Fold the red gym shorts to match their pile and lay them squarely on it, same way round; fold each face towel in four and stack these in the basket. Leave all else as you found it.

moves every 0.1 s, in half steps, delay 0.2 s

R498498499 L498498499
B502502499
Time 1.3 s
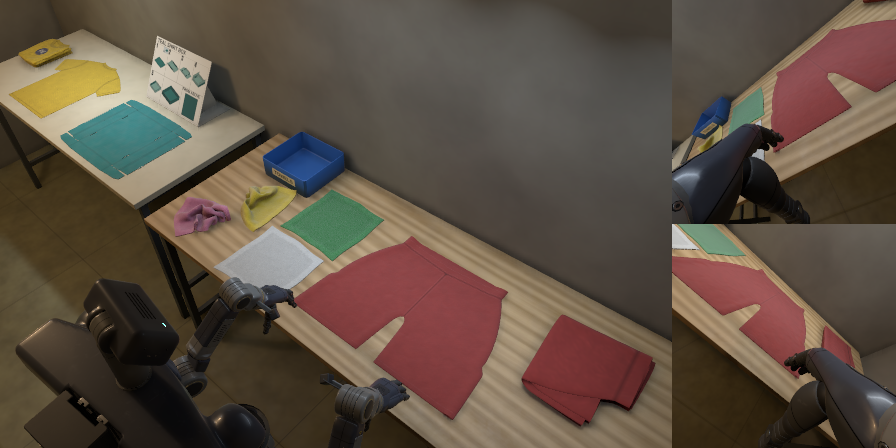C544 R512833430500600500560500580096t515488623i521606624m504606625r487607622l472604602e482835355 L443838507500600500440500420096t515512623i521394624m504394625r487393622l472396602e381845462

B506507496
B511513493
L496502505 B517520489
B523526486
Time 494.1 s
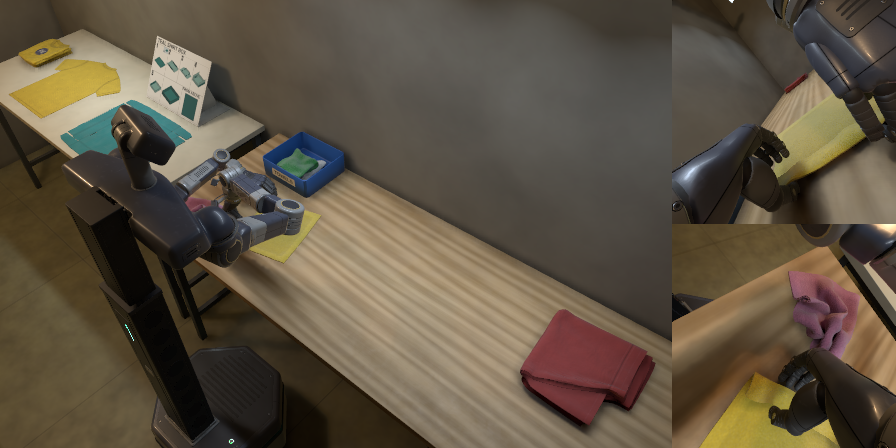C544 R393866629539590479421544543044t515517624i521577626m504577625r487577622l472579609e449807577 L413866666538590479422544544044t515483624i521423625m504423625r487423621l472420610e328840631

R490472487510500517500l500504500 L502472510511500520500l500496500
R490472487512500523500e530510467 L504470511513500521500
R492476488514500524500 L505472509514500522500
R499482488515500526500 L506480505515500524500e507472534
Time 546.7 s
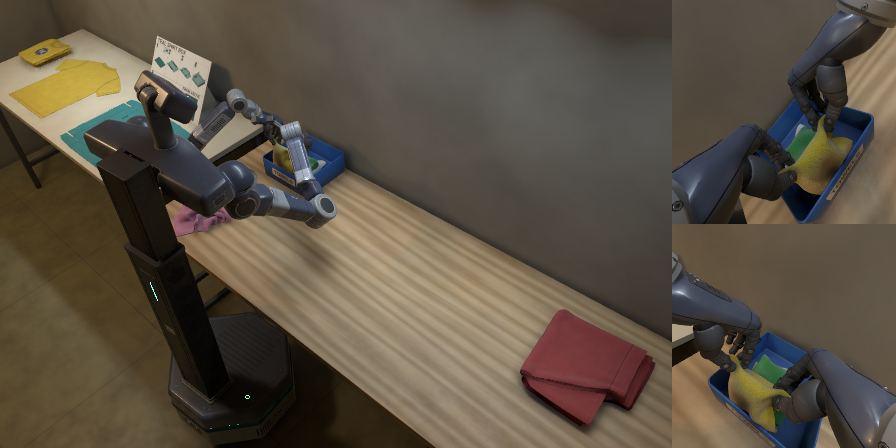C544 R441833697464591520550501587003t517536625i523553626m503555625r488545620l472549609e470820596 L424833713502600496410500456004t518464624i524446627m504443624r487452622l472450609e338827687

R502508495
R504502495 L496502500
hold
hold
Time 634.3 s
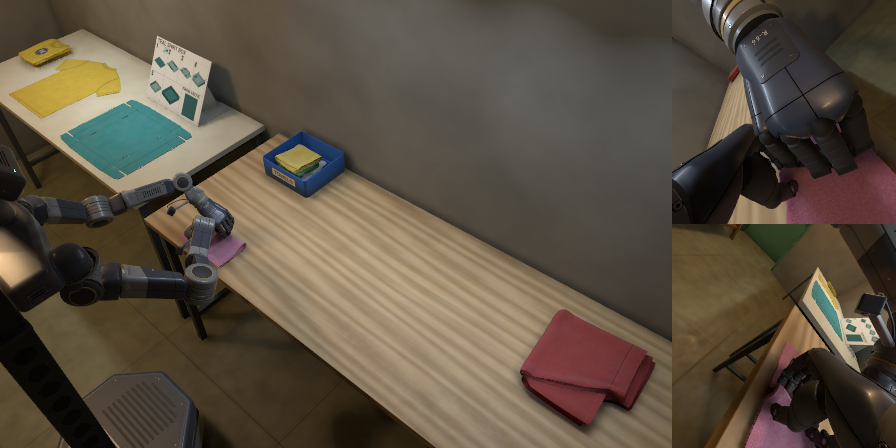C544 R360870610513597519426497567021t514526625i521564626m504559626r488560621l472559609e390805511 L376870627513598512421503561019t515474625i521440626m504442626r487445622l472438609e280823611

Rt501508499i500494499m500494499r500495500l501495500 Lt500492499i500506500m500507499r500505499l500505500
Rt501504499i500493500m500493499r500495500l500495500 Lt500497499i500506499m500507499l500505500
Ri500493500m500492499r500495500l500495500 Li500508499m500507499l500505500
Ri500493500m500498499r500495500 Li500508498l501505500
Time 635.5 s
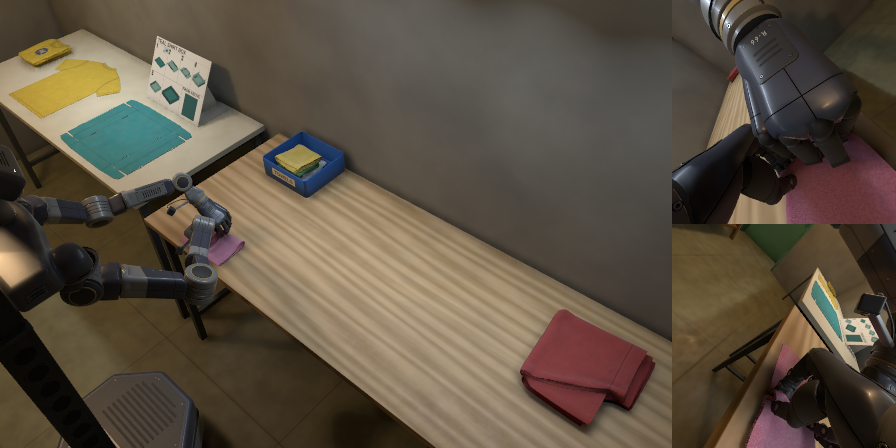C544 R360870611513597519426496567006t515529625i521549625m504551626r487548622l472549609e390805511 L376870627513598512421503561004t516469625i521449625m504450626r487453621l473451609e280823611

Rt504536485i497482492
hold
Rt504537484i497481491 Lt502465485i497518491
Rm504488494
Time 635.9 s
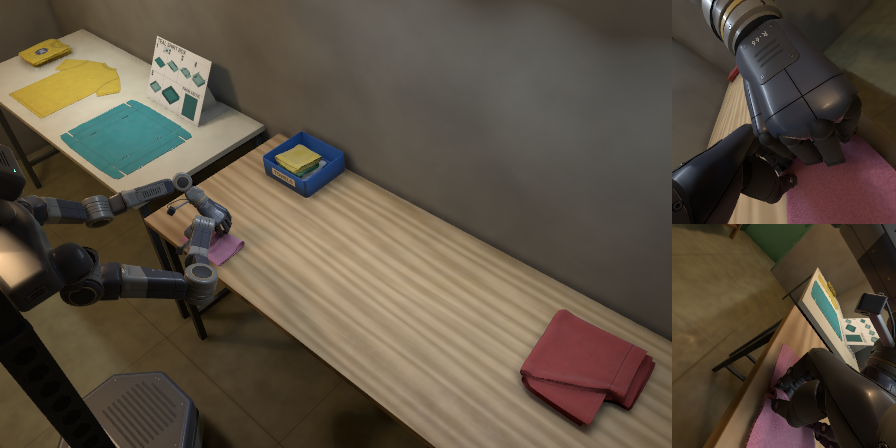C544 R360870611513597519426496567004t515531625i522550626m501550626r487548622l472549609e390805511 L376869627513598512421503561003t517469625i522450626m504450626r487453621l473451609e280823611

Ri497481491
hold
Rm501487494 Li498519491
hold
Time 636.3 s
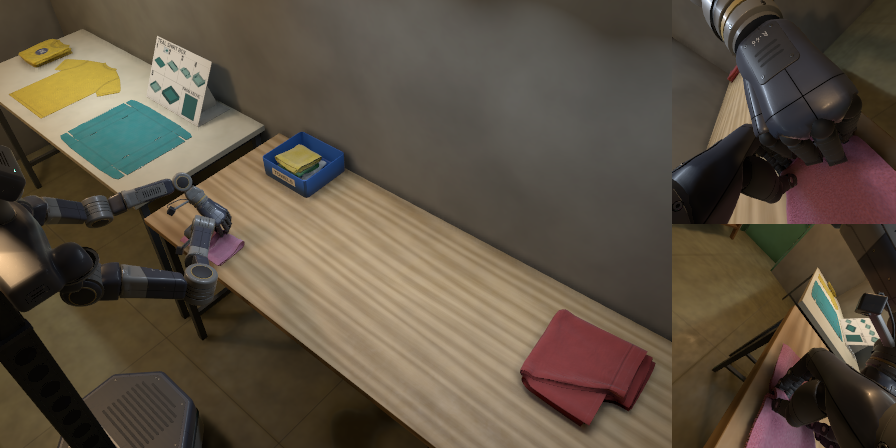C544 R360870611513597519426496567004t515531625i521550626m505551627r487548622l472549609e390805511 L376870627513598512421503561003t516468625i521449626m504450626r487453621l473451609e280823611

hold
hold
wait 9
R498496495 L497496501
R498484495 L496484500
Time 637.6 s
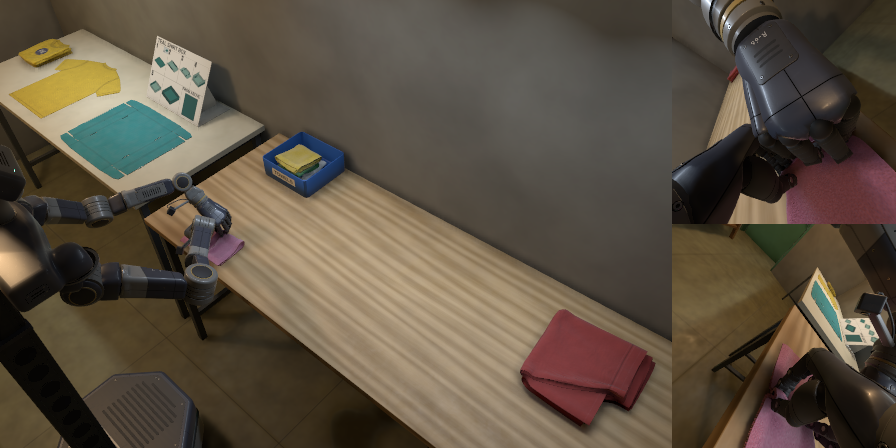C544 R360870611513597520426496567004t516531625i521550626m507551627r487548622l472549609e390805511 L376870627513598512421503561003t516468625i521449626m504450626r487453621l473451609e280823611

R497474497 L498474499
R497466497 L498464499
R497460497e508476501 L497458501
R496454498e509470504 L498454499
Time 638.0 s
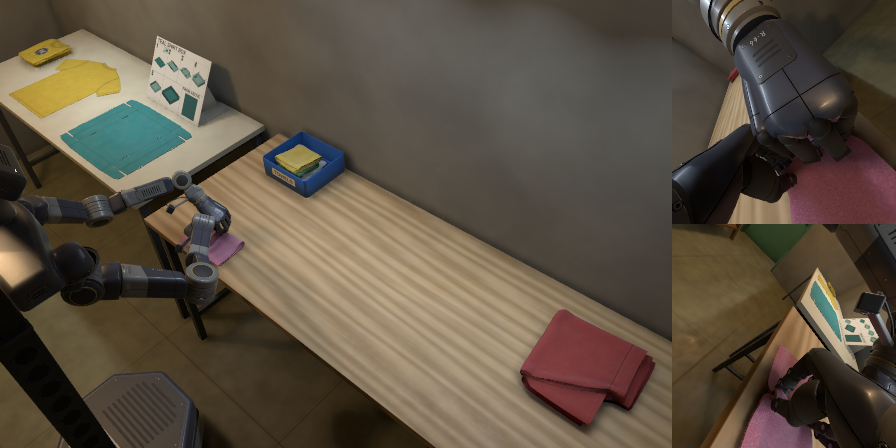C544 R360866610513597519426497567004t516531625i521550626m507550627r488548622l472549609e391803511 L376866627513598512421503562003t516468625i521449626m504450626r487453621l473451609e279822612

R496452498 L498450499
R498450499 L497448501
R498448499501500498500 L497448501
R496448498 L498448499503498499500
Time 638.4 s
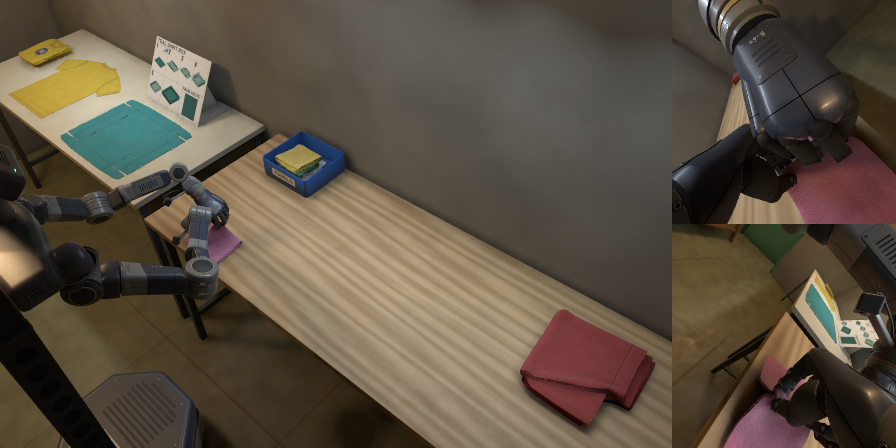C544 R360856610513597519426497567004t516531625i521550626m507550627r488548622l472549609e393797511 L376856627513598512421503561003t516468625i521449626m504450626r487453621l473451609e280820614

R496448498e506468505 L498446499
R498450499 L498448499
R498452499499500497500 L497450501
R498456499 L500454500502500501500
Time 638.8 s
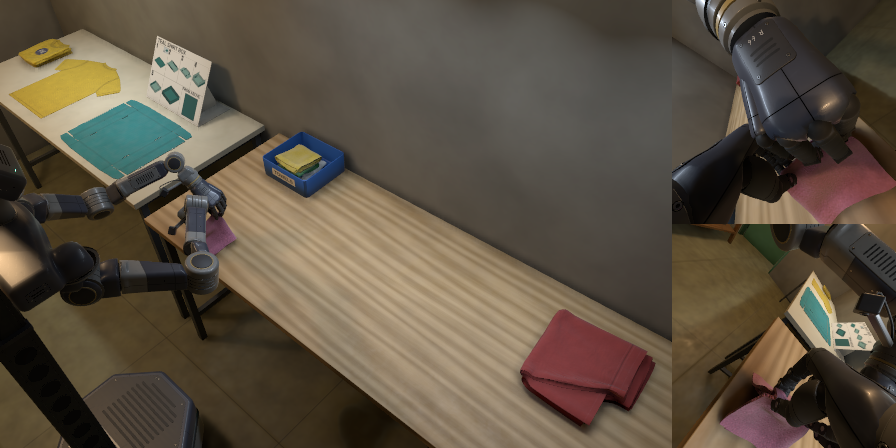C544 R360844610513597519426497567004t516531625i521550626m507550627r488548622l472549609e395790511 L375844627514598513421503561003t516468625i521449626m504450626r487453621l473451609e281816616

R498460499 L498460499502498501500
R496462498 L498462499
R496468498501500498500e502482501 L497468501
R498476499e501482503 L498474499
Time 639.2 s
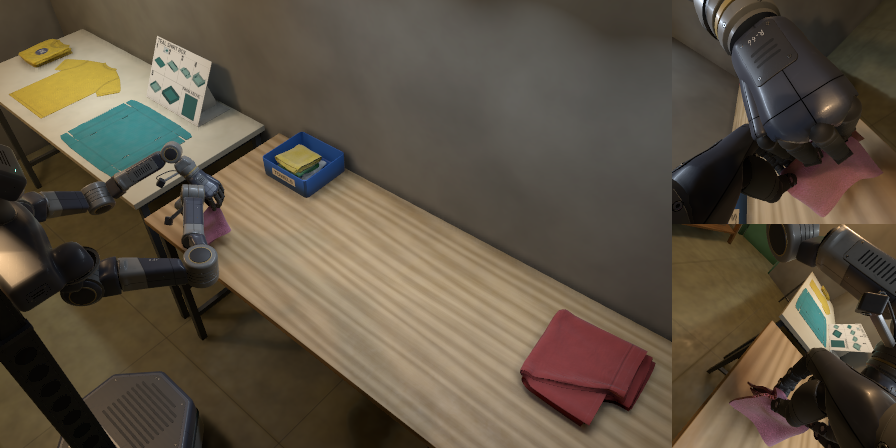C544 R361835611514597519426498567004t516531625i521550626m507550627r488548622l472549609e396785511 L376835627513598514420502560003t516468625i521449626m504450626r487453621l473451609e282812618

R498486499 L498486499
hold
hold
hold
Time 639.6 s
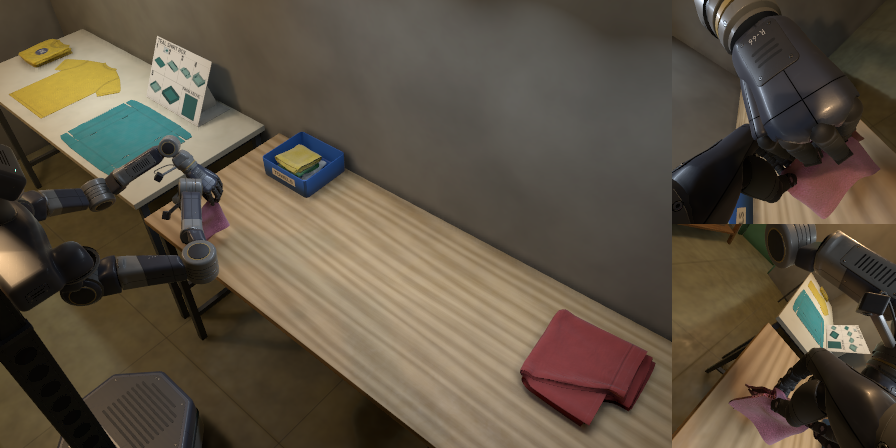C544 R360830611515597519426498567004t516531625i521550626m507550627r488548622l472549609e396783512 L375830628513598514420502560003t516468625i521449626m504450626r487453621l473451609e283811618

hold
hold
hold
hold
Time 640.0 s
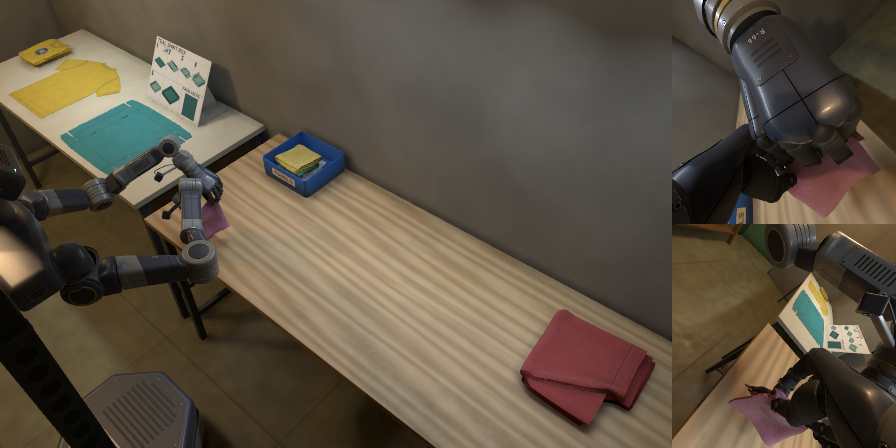C544 R360831611515597519426498567004t516531625i521550626m507550627r488548622l472549609e396783512 L376830628513598514420502560003t516468625i521449626m504450626r487453621l473451609e283811618

hold
hold
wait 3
R490488509 L491488509502498501500
R481476518 L483476519
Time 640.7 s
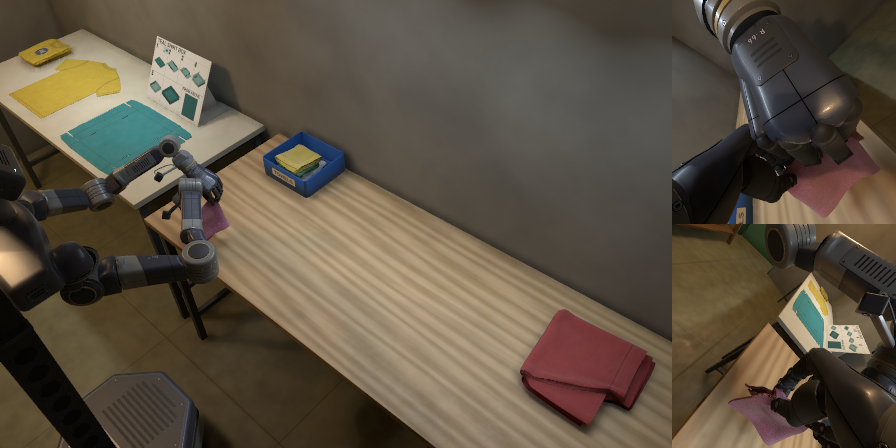C544 R360831611515597519426498567004t516531625i521550626m507550627r488548622l472549609e396783512 L376831628513598514420502560003t516468625i521449626m504450626r487453621l473451609e283811618

R473468525501500498500 L475468526503498499500
R471466531 L471466531e485482519
R467462534502500496500 L467462535503496499500
R465462539e481470548 L464462541e491488511
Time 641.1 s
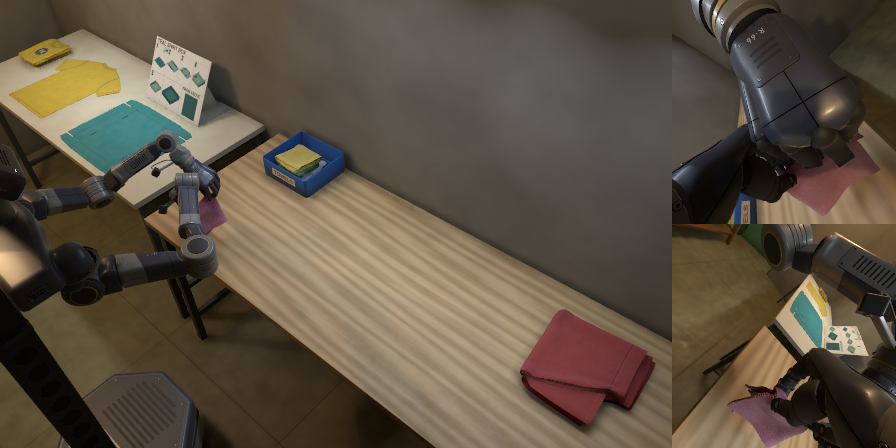C544 R357825616516597520426498567004t516531625i521550626m507550627r488548622l472549609e394779518 L372825632513598516419501559003t516468625i521449626m504450626r487453621l473451609e280808621

R461464544501502498500 L463464545502496501500e486480518
R458468549501502498500 L461470548502496501500e477476522
R455476552502500496500 L457476553503498499500
R454484554 L454484554
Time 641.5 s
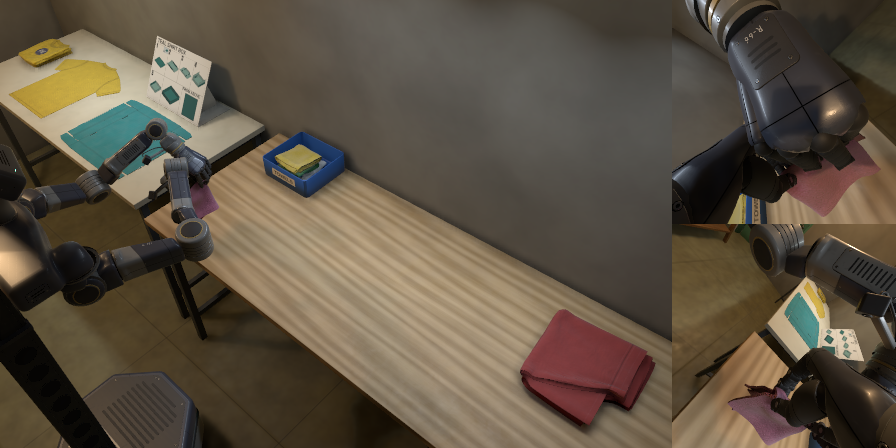C544 R349818625517596520426499567004t516531625i521550626m507550627r488548622l472549609e389773529 L364817642513598518418500557003t516468625i521449626m504450626r487453621l473451609e276804626

R453490556 L453490556
R454492558500502500500e448492562 L454492558
R454492558 L457492557502500501500
R455492557 L458492556
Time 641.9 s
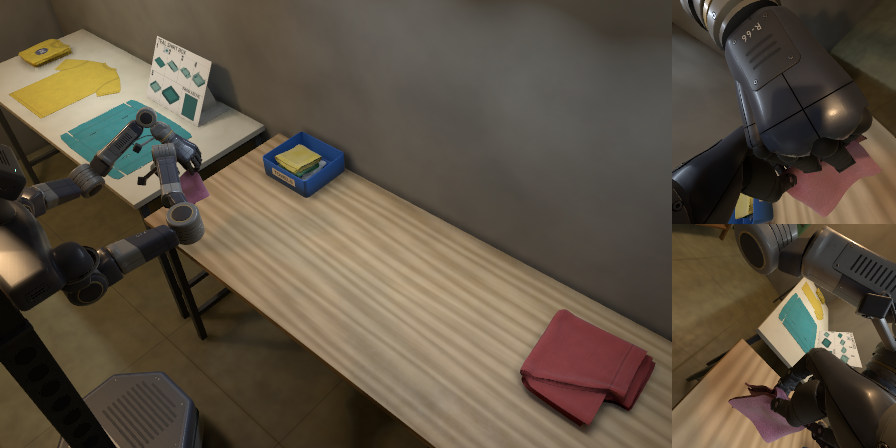C544 R339815638518596520426500567004t516531625i521550626m507550627r488548622l472549609e379771543 L354815655513597518417501557003t516468625i521449626m504450626r487453621l473451609e271802629

R458494554 L458492554
R462498551 L462494551
R466498546503502499500e439496543 L466496546500502500500
R469498541 L469498539
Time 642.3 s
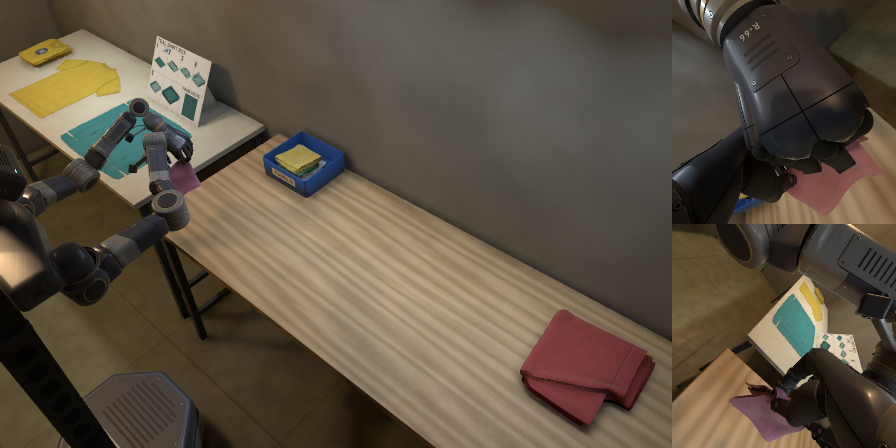C544 R329813651518596520426500568004t516531625i521550626m507550627r488548622l472549609e365771554 L345813668513597519418500557003t516468625i521449626m504450626r487453621l473451609e268797632

R474498534 L474498534
R478500525 L479498528
R488500512 L487496514
R497500501500500500500
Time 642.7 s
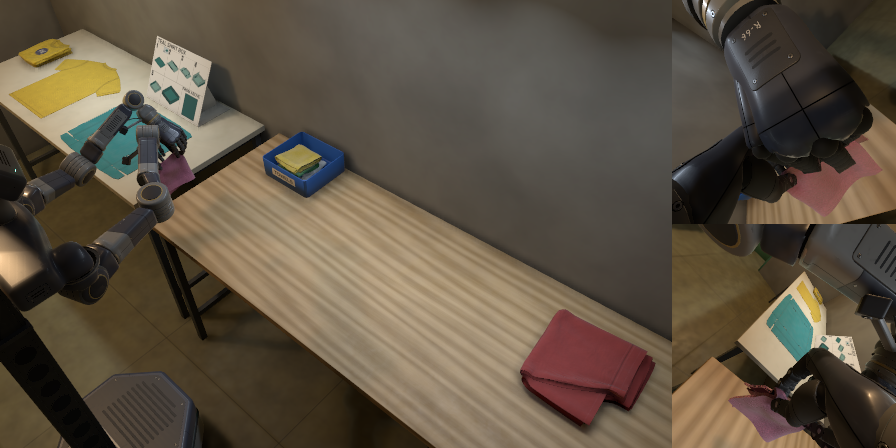C544 R322813661519596520427500568004t516531625i521550626m507550627r488548622l472549609e354771561 L338813677513597518418501557003t516468625i521449626m504450626r487453621l473451609e266793633

hold
hold
hold
hold
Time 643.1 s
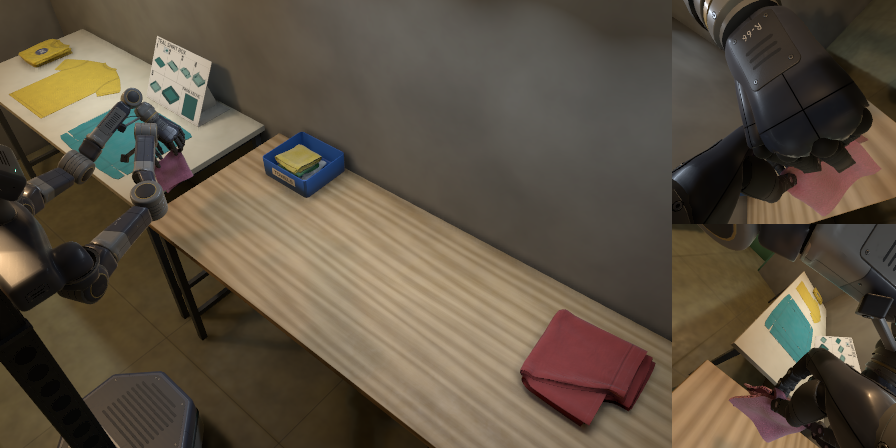C544 R322813662519596520427500568004t516531625i521550626m507550627r488548622l472549609e352771561 L337813678513597518418500557003t516468625i521449626m504450626r487453621l473451609e266792633

hold
R501500494 L502498495
hold
R501498494
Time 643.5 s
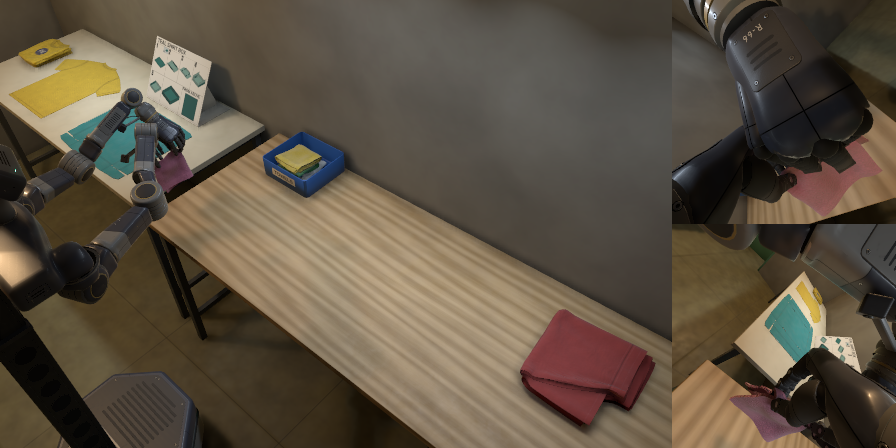C544 R322813662519596520427500568004t516531625i521550626m507550627r488548622l472549609e353771561 L337813678513597518418500557003t516468625i521449626m504450626r487453621l473451609e266792633

hold
hold
hold
hold
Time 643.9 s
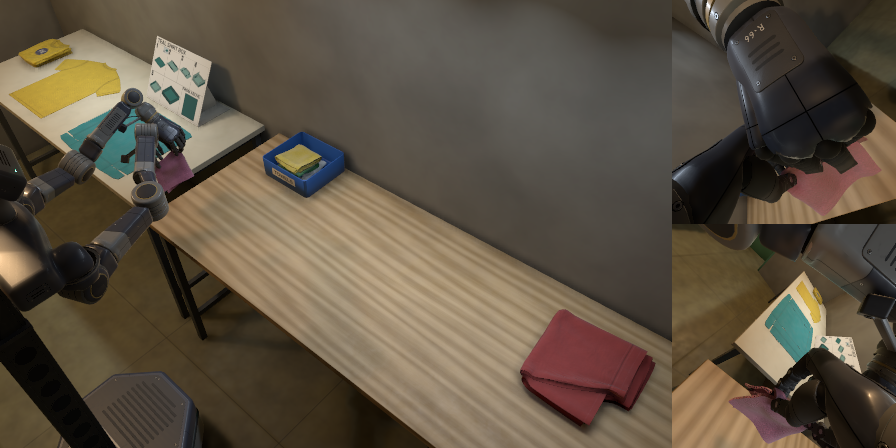C544 R322813662519596520427500568004t516531625i521550626m507550627r488548622l472549609e353771561 L337813678513597518418500557003t516468625i521449626m504450626r487453621l473451609e266792633

hold
B501500500
B505499500
B511498500
B516497501
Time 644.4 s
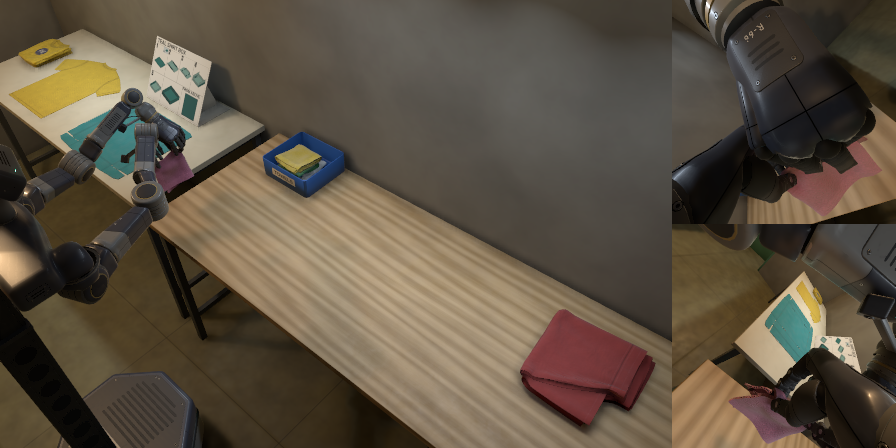C544 R322813662519596520427500568004t516531625i521550626m507550627r488548622l472549609e353771562 L338813678513597518418500557003t516468625i521449626m504450626r487453621l473451609e267792634

B521497501
L501500498 B527496500
B532495500
B536494501
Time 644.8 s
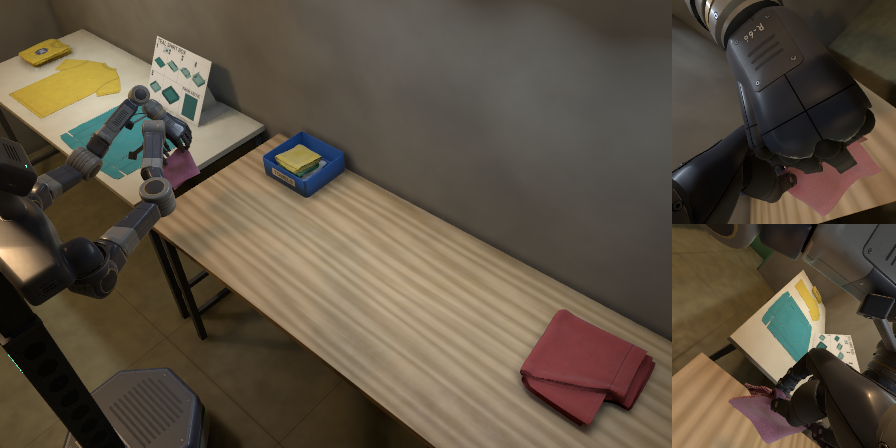C544 R329813668519596520427500568004t516531625i521550626m507550627r488548622l472549609e360771568 L345813684513597518418500557003t516468625i521449626m504450626r487453621l473451609e274792640

B539494501
B542493501
B546493501
B549493502
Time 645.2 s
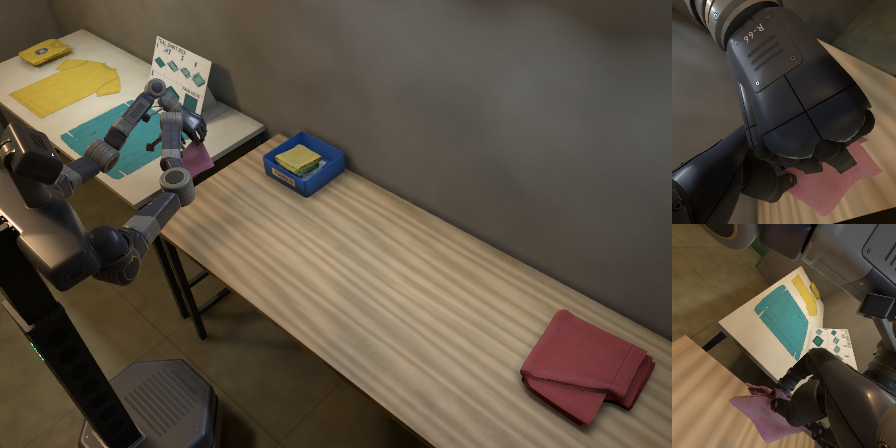C544 R343813679519596520427500568004t516531625i521550626m507550627r488548622l472549609e374771579 L358813696513597518418500557003t516468625i521449626m504450626r487453621l473451609e288792651

B550492502
B552491501
B553491501
B553492501
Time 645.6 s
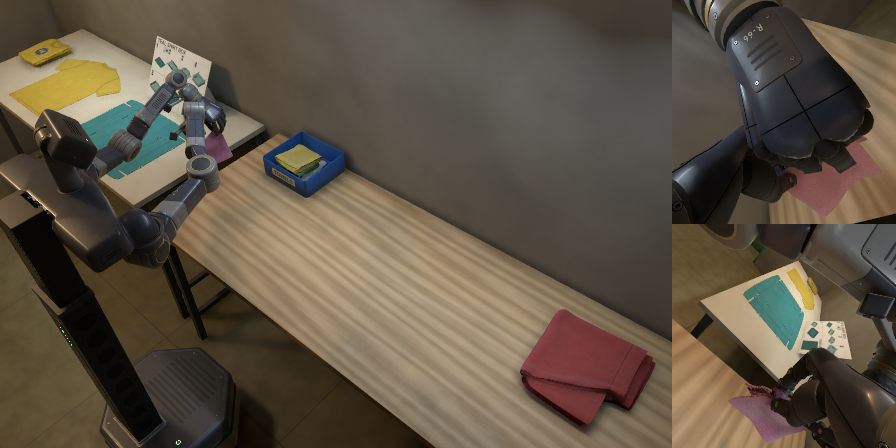C544 R360813694519596520426500567004t516531625i521550626m507550627r488548622l472549609e392771594 L375813711513597518418500557003t516468625i521449626m504450626r487453621l473451609e305792665

B552492501
B552492501
B551492502
B549492502
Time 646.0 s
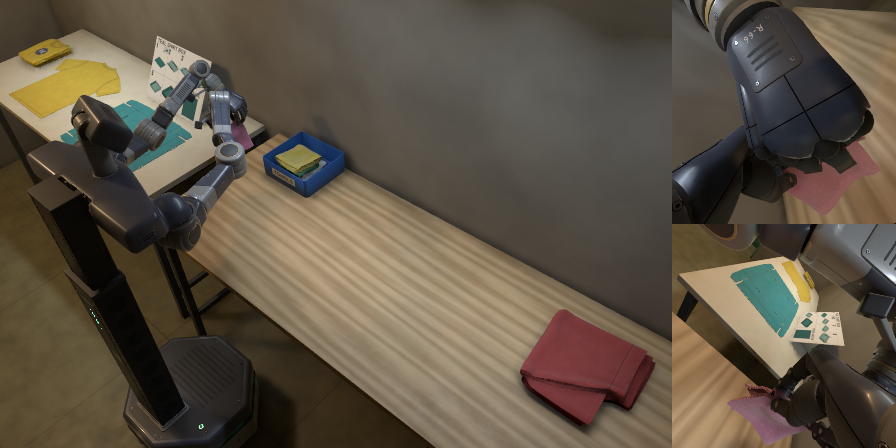C544 R378813709519596520426500567004t516531625i521550626m507550627r488548622l472549609e410771609 L393813726513597518417500556003t516468625i521449626m504450626r487453621l473451609e323792680

B546493501
B543493501
B539494501
B535495501
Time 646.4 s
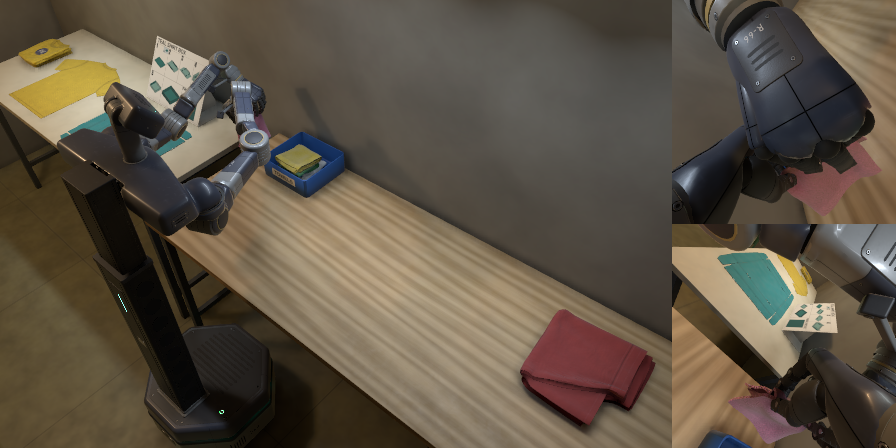C544 R394813723518596520426500567004t516531625i521550626m507550627r488548622l472549609e426771623 L409813740513597518417500556003t516468625i521449626m504450626r487453621l473451609e338793694

B531495500
B526495501
B521497501
B516498500
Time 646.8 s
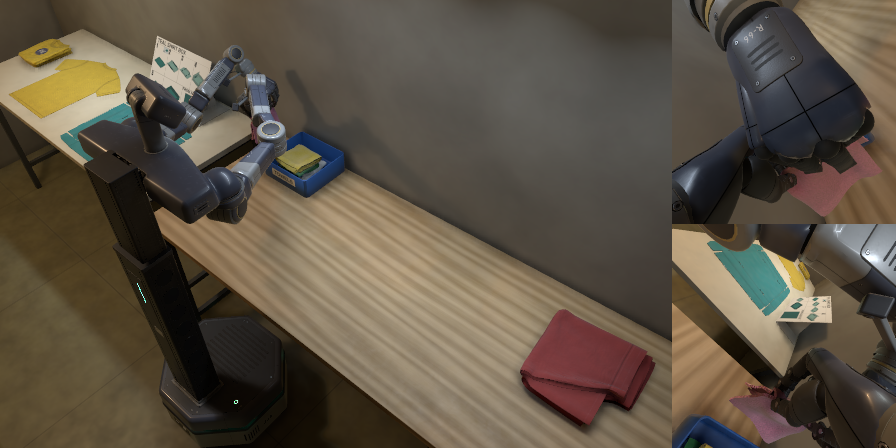C544 R404813733518596520425500567004t516531625i521550626m507550627r488548622l472549609e437771632 L419813749513597518417500556003t516468625i521449626m504450626r487453621l473451609e349793703

B511498500
B506499500
hold
hold
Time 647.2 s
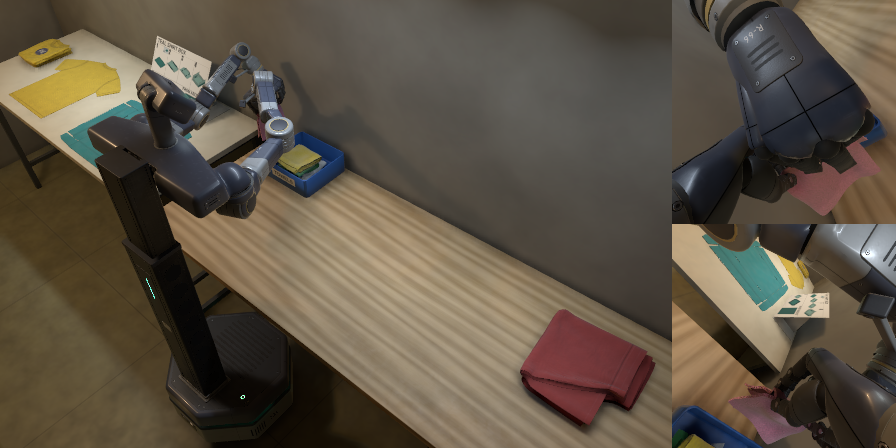C544 R408813736518596520425500567004t516531625i521550626m507550627r488548622l472549609e441771636 L423813753513597518417500556003t516468625i521449626m504450626r487453621l473451609e353793706

hold
hold
hold
hold
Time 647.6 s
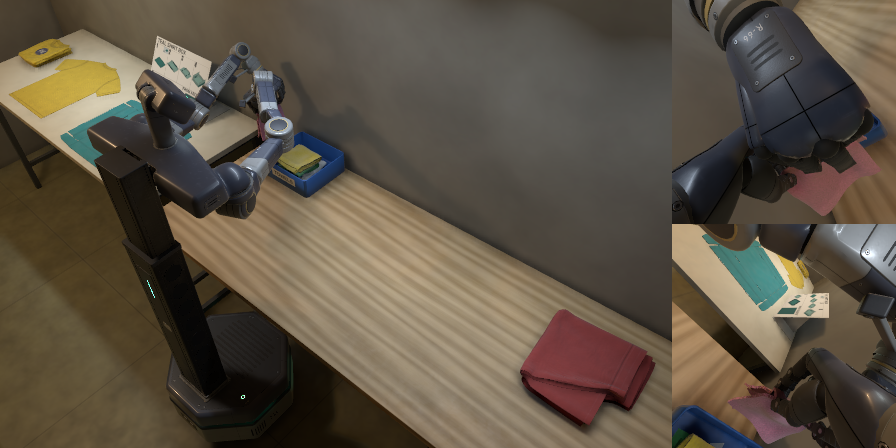C544 R408813736519596521425500567004t516531625i521550626m507550627r488548622l472549609e441771636 L423813752513597519417500556003t516468625i521449626m504450626r487453621l473451609e353792706

hold
hold
hold
hold
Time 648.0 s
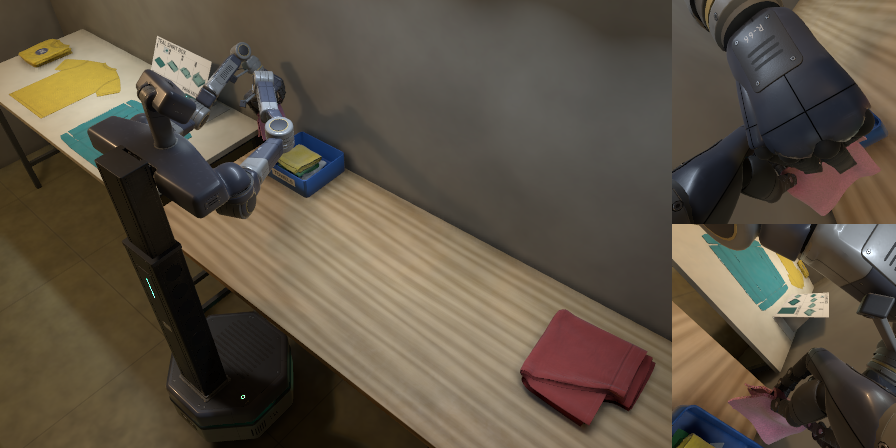C544 R408813736519596520425500567004t516531625i521550626m507550627r488548622l472549609e441771636 L423813752513597519417500556003t516468625i521449626m504450626r487453621l473451609e353792706

hold
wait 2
R500506496 L500506496
R499516497502500501500 L499516497
R499520497 L499522497502500501500
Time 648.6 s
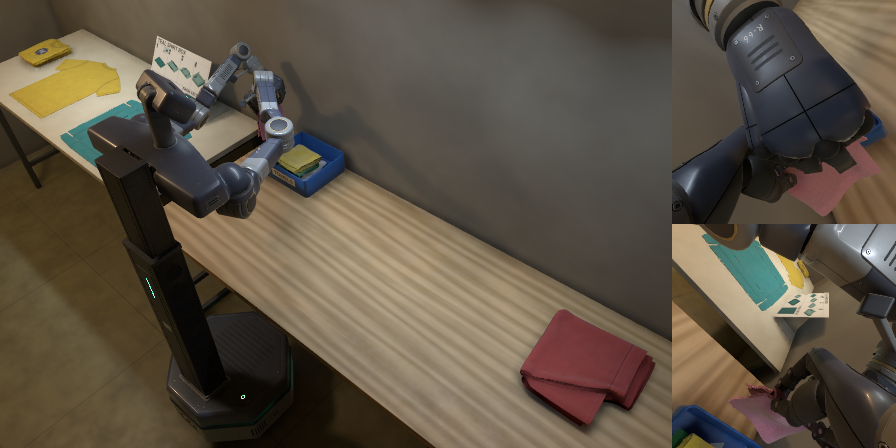C544 R408813736519596520425500567004t516531625i521550626m507550627r488548622l472549609e441771636 L423813753513597519417500556003t516468625i521449626m504450626r487453621l473451609e353793706

R499520497 L499522497
R500524496501502503500 L499522497501500503500
R500526496 L499524497
R500524496 L500526496502502501500
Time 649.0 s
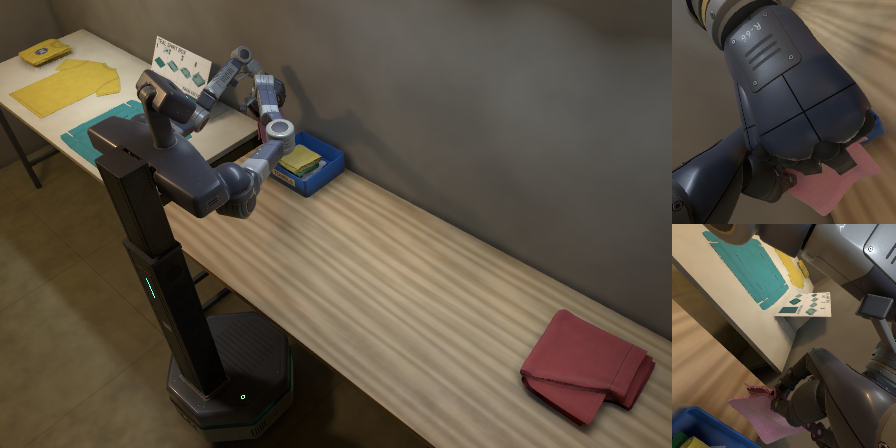C544 R408818736518596521426499567004t516531625i521550626m507550627r488547622l472549609e442775636 L423818753512597519417499556003t516468625i521449626m504450626r487453621l473451609e353796706

R500526496502500501500 L500526496504502502500
R500528496504502502500 L499526497
R502528495503502503500 L502528495503500503500
R508528486503500503500 L509528489503500503500
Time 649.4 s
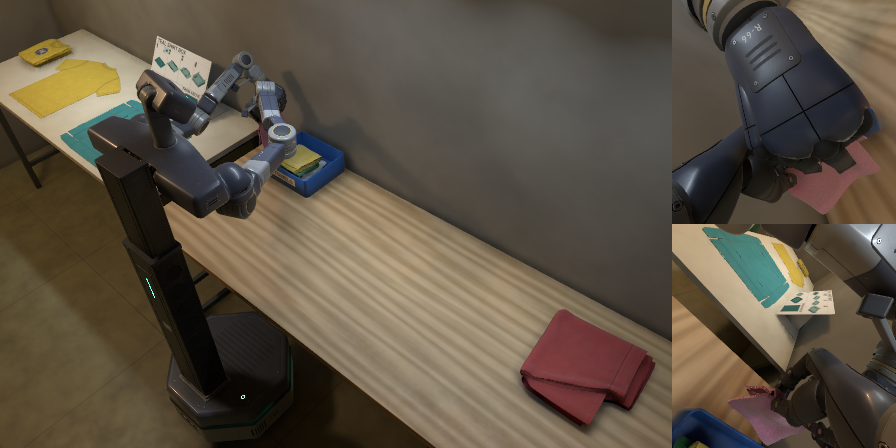C544 R408825736517596522426497567004t516531625i521550626m507550627r488547622l472549609e443778635 L423824753511597520418497557003t516468625i521449626m504450626r487453621l473451609e352799705

R518526480505500504500e534514482 L517526481505500504500
R524520476505500504500e539514476 L522520475506500505500
R526512472504500506500e541516472 L526514472505500504500
R527506468506500507500e544518471 L528508471505500504500
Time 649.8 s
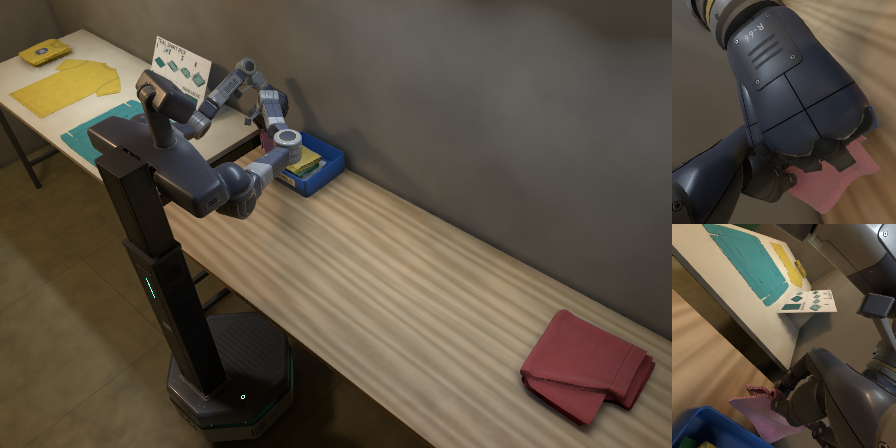C544 R410831734514596525427494568004t516531625i521551626m507550627r488548622l472549609e450782631 L425831751508597523418493556003t516468625i521449626m504450626r487453621l473451609e353803703

R533506466506500505500 L532506468506500507500
R532506468506500505500 L533504466506500507500
R532508468504500506500 L532508468505500504500
R532510468504500506500 L532510468505500504500
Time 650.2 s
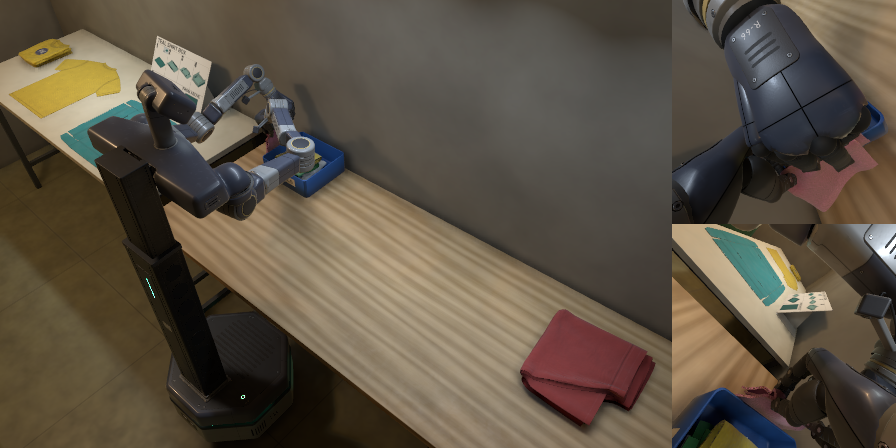C544 R417833728510595529427487567004t516531625i521551626m507550627r488548622l472549609e461786624 L432833745504596527418488556002t516468625i521450626m504450626r487453621l473451609e357805701

R532512468505500504500 L531510470506500505500
R532514468505500504500e528518467 L531512470505500504500
R529516469504500506500 L531514470505500504500
R528516471504500506500 L528516471505500504500
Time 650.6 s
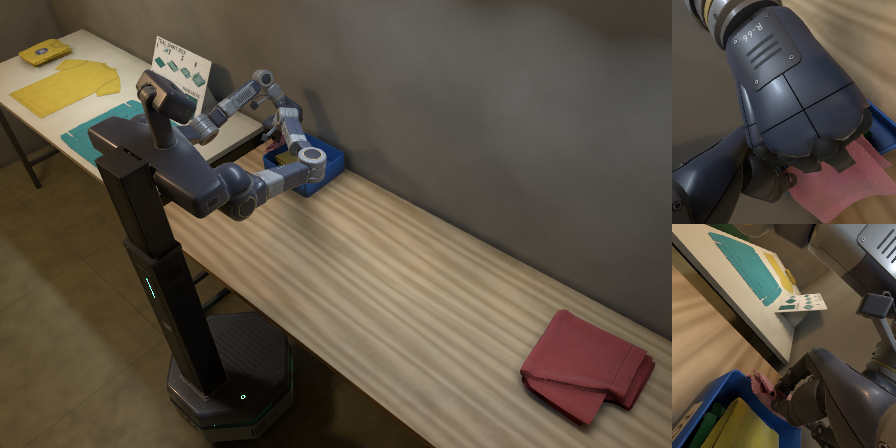C544 R424836722506594532428482567004t516531625i521551626m507551627r488548622l472549609e468790616 L439836739500595530419482556002t516468625i521450626m504450626r487453621l473451609e361806699

R528516471503500503500 L528516471505500504500
R528514471503500503500 L527514473505500504500
R526516472505500504500 L526514472505500504500
R525516474505500504500 L525516474505500504500
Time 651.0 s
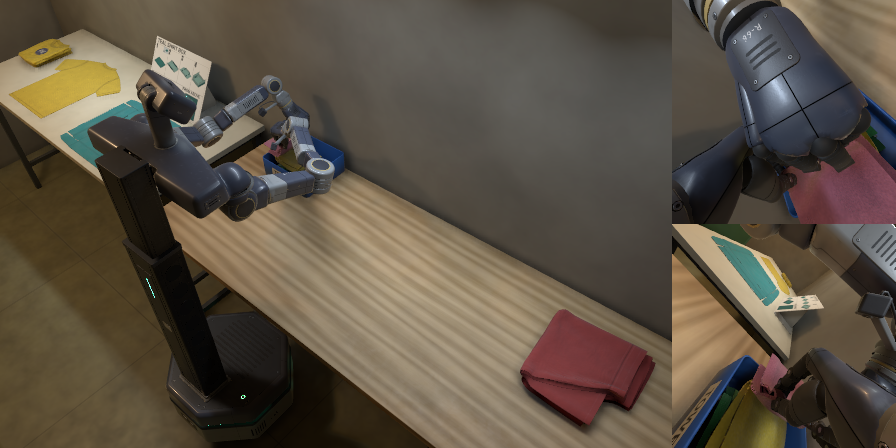C544 R430840716503594535428478566004t516532625i521551626m507551627r488548622l472549609e473796608 L446840733497594533420478555002t516468625i521450626m504450626r487453621l473451609e365807697

R524516476503500503500e510520472 L524516476503500503500e518494493
R522516475503500503500 L522516475503500503500
R521516477503500503500 L521514479503500503500
R519516478503500503500 L521514479503500503500
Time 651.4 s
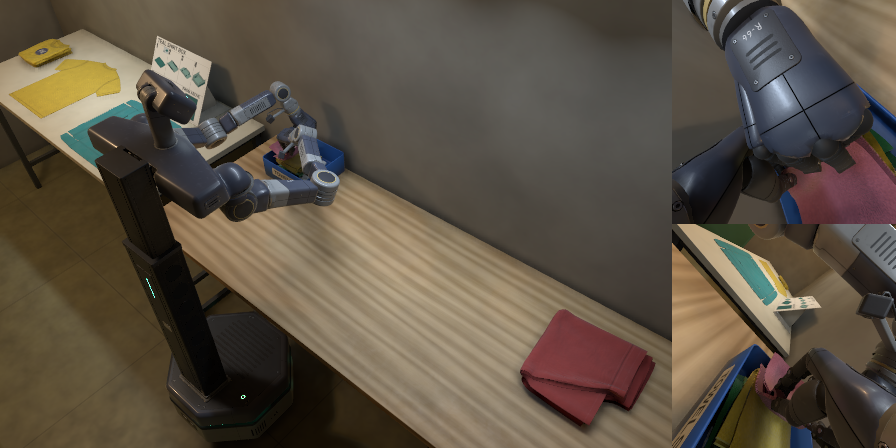C544 R436843711500593538429473565004t516532625i521551626m507551627r488548622l472549609e476801600 L451843727494593536420474554002t516468625i521450625m504450626r487453621l473451609e369807695

R518514480 L518514480504500502500
R517514481501500503500 L515514481504500502500
R516514483 L514512484
R514514484502500501500 L514512484
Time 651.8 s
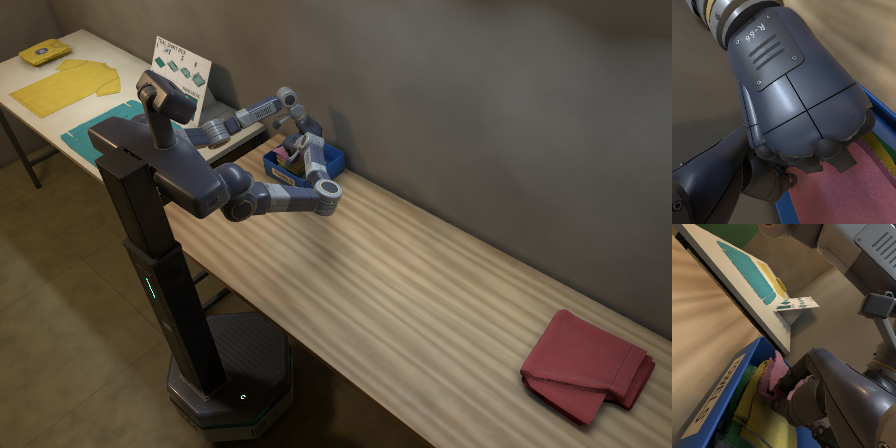C544 R441847707498592540430470565004t516532625i521551626m507551627r488548622l472549609e476806595 L456847723491592538421470554002t516468625i521450625m504450626r487453621l473451609e372807692

R511512485 L513512486502500501500
R510510487 L510512487
R509508489 L509508491500500500500
R503506493 L502504495
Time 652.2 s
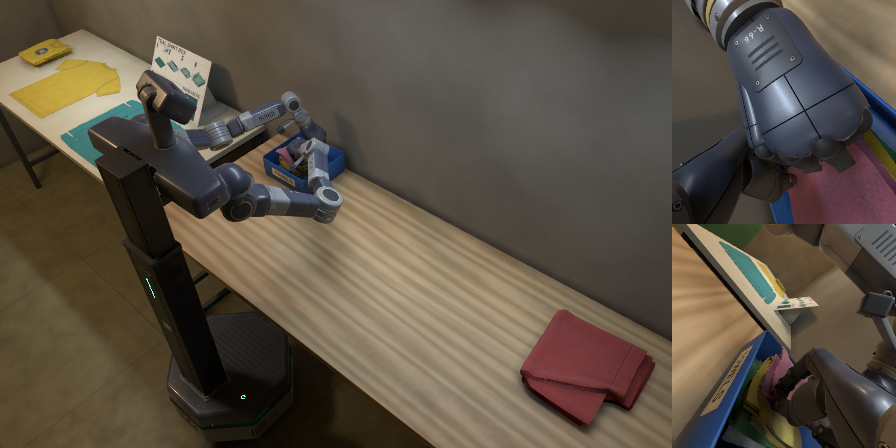C544 R444850704497591541430469564004t516532625i521551626m507551628r488548622l472549609e476809591 L459850720491592539421469553002t516468625i521450625m504450626r487453621l473451609e375807691

L499500497
hold
hold
hold
hold
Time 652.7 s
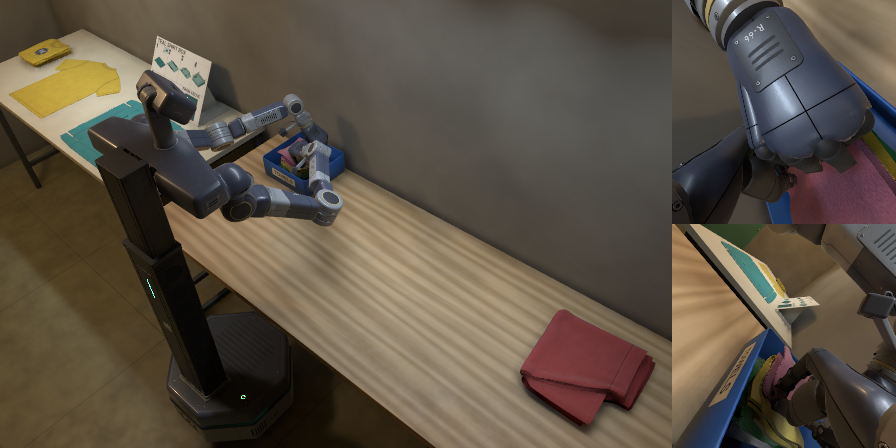C544 R445851703497591541430469564004t516532625i521551626m507551627r488548622l472549609e476810591 L460851719491592539421469553002t516468625i521450625m504450626r487453621l473451609e375807690

L497500501
hold
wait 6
R499498497495500496500t503533487i498483492m497489493r500501500l500501500e505482509 L498496499495500496500t502469487i498516493m501509495r500499501l499499500
R499496497493500492500t501519494i499495497m497499497r500507500l498507501e509470515 L496496498493500492500t501482494i499504498m501500498r500492501l498492501
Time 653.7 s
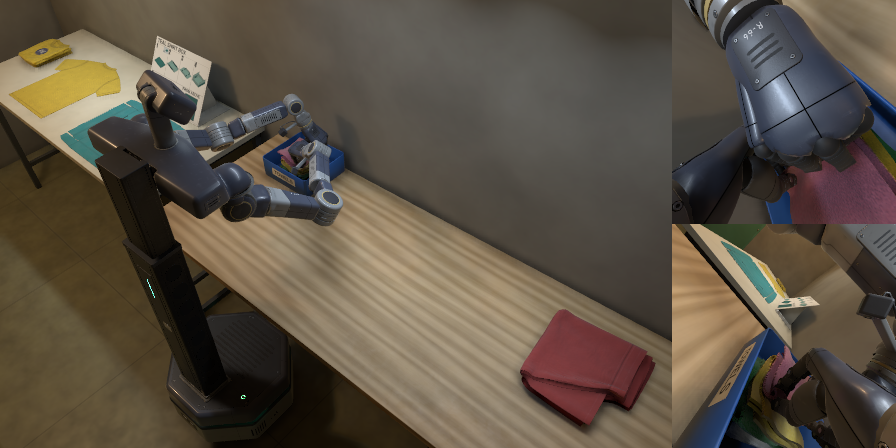C544 R445851703497591541430469564004t516532625i521551626m507551627r488548622l472549609e476810591 L460851720491592539421469553002t516468625i521450625m504450626r487453621l473451609e375807690

R498496499491500491500t500503498i500509500m498510498r500514500l499516501 L496496500491500490500t499498499i499493499m500489499r500488501l498486501
R497496501491500490500t500496499i500512500m501513499r500515499l500518501 L496496500491500490500t498503500i499486500m501489500r500485500l500484500
R497494501491500490500i500514500m501512499l501511499 L498494499491500490500t498505500i500488499m500487499l501491500
R496494498491500490500t500494501i500509499m501508499r500506500 L498496499491500490500t499505500i500489499m500491499r500493499l501494499
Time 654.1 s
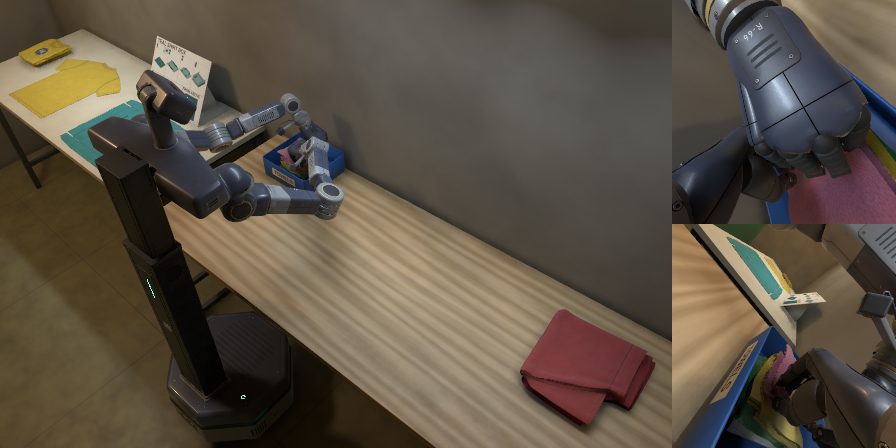C544 R445851703503594535428478566012t515533624i521559626m504560626r487560622l471563610e478804594 L460850720497594533419478555010t516467624i521443625m504441626r487442622l471438610e373809691

Rt500498500i500505498m500502499r500502500l501501499 Lt499503500i500496500m500496500l501498499
Rm500499500 Lt500501500i500500501m500501500
R498498499t500501500i500498500 L499498497498500499500t500499500i500502501m500502500
Rt500505499i500500501m500501500r500498500l500498500 Lt501494499i500500499m500501499r500503500l500503500
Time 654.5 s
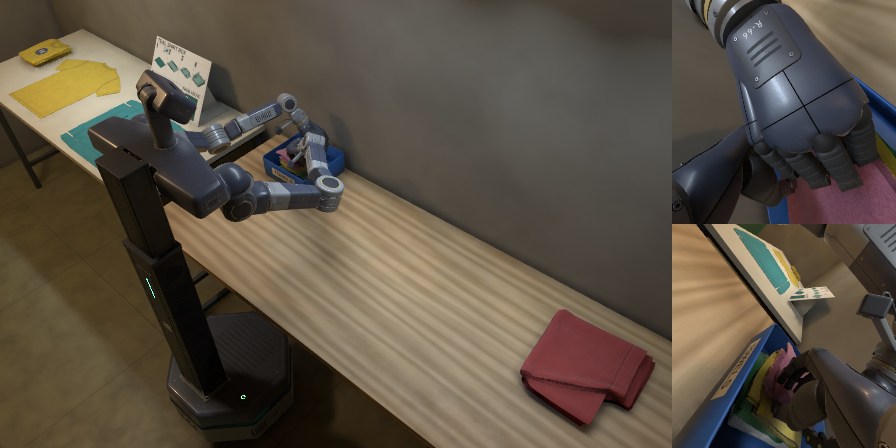C544 R445850703507595531427484566024t515528624i521568624m504566625r487565622l473567609e478800596 L460850720501596530418484556023t514472624i521433625m504434625r487435621l472433609e371811691

Rt501512498i500497500m500499499 Lt501490498i500501499m500501499r500504500
Rt502517495i500494498m500497498 Lt501493499
Rm500497499
Rt501506498i500496499r500499500l500499500
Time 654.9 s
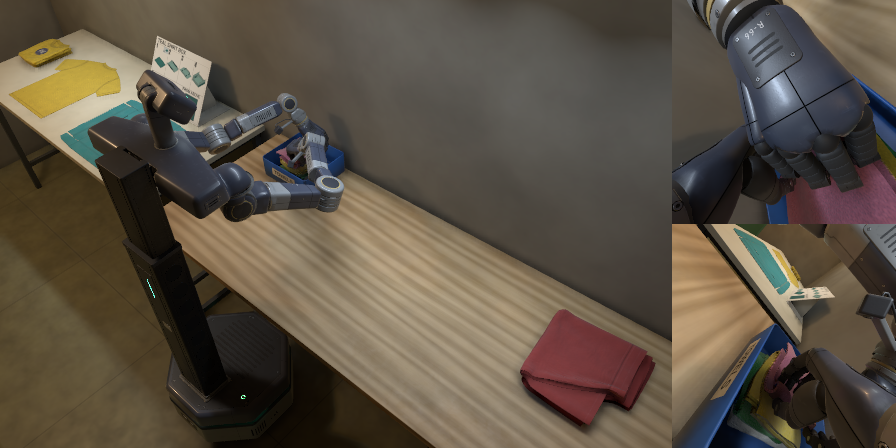C544 R445850703507595531427484566012t516538622i521565624m504565624r487563621l472565609e478800596 L460850720502596529418485556015t515465623i521435625m504435624r487438621l472436609e371811691

Rt500502499i500499500m500499500 Lt500501500i500499500l500501500
Rt500500501
R498498499t500499501i500500501r500499500l500499500 Lt500502500
Rt500499501i500501501m500500501 Lm500499501
Rt500498501r500499500l500499500
Rm500499500r500499500l500499500
Rt499498500m500499500r500498500l500498500
Rt499499500
